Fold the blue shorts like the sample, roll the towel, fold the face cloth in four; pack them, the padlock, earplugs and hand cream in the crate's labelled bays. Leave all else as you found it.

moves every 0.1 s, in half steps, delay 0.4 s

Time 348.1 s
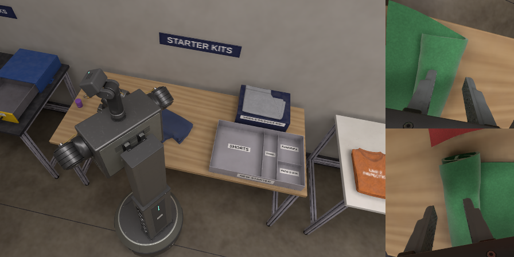C553 R354897564467594508592534481037e440839550 L342898523467594507408466519037e346844457

Le490514470
Le494512473
Le496512473
Le499510476
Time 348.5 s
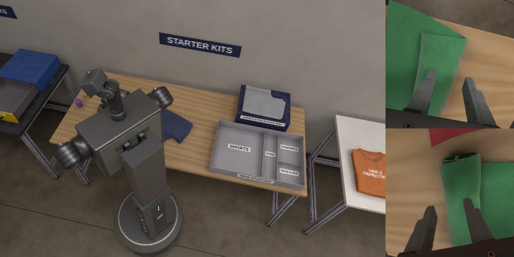C553 R354897564467594507592534481037e440839550 L342898523467594506408466519037e345845454

Le501510478
hold
Le504508482
hold
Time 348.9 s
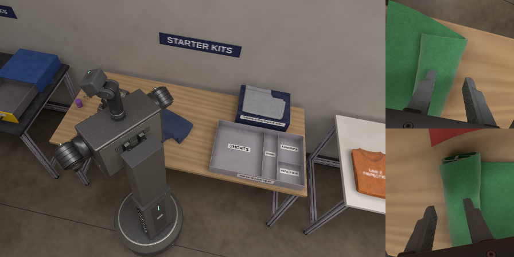C553 R354897564467594507592534481037e440839550 L342898523467594507408466519037e343847449

Le508508487
hold
Le511506495
hold
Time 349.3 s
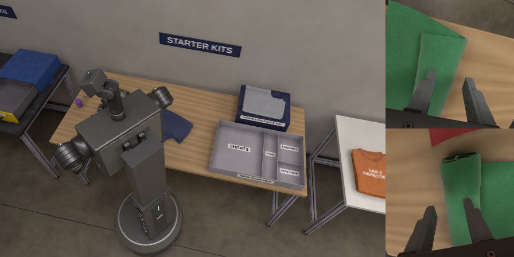C553 R354897564467594508592534481037e440839550 L342898523467594507408466519037e344849444

Le514504502
hold
Le515500510
Le516496516
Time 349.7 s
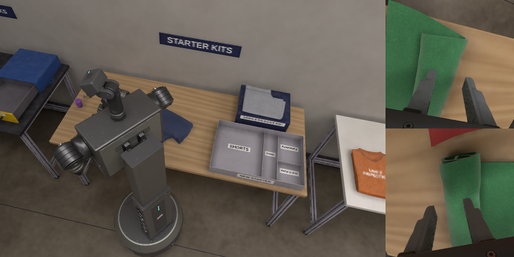C553 R354897564467594508592534481037e440839550 L342898523467594507408466519037e345850443

Le516496518
Le511494520
R498500500498500498500 L481500504
R496502497497500492500 L450500510498500498500
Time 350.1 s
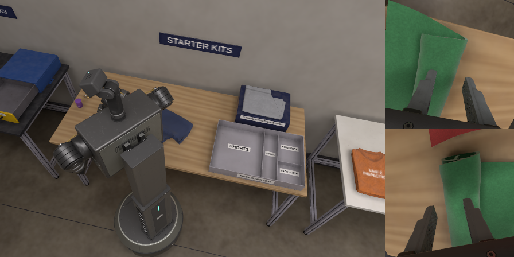C553 R354897564467594508592534481037e440839550 L342898523467594507408466519037e347850444

R493504495498500488500 L423500514499500496500
R493504495498500486500 L413500515499500494500
R492504497496500481500 L426502512498500488500e471480524
R494508499495500477500 L457506508495500477500
